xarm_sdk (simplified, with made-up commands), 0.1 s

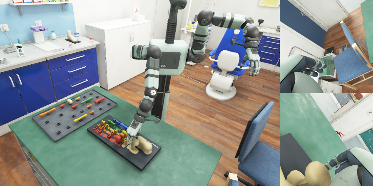R 633 -250 91, -2 -4 -100, 78 -62 1, 22, tips 14 15 104, 14 61 105, 5 38 53, -9 37 47. L 436 354 428, 0 0 -100, -100 0 0, 81, tips 13 10 103, 18 -89 104, 3 -89 105, -11 -90 102. Base. Camera 1260 -281 796, -84 7 -54, 5 100 5
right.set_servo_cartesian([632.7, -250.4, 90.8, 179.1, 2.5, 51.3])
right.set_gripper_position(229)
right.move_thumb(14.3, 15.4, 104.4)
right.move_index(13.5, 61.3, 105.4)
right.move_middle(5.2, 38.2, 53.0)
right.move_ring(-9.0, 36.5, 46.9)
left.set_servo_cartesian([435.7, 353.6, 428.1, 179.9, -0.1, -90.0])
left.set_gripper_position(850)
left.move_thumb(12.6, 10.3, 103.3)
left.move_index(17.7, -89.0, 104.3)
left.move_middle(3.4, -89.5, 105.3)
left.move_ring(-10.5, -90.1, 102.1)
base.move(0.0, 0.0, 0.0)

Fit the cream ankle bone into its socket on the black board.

right.set_servo_cartesian([632.7, -250.4, 87.0, 179.1, 2.5, 51.3])
right.set_gripper_position(71)
right.move_thumb(15.3, 31.4, 101.4)
right.move_index(14.5, 46.3, 102.4)
right.move_ring(-9.0, 36.6, 47.0)
left.set_servo_cartesian([435.8, 353.4, 428.1, 179.9, -0.1, -90.0])
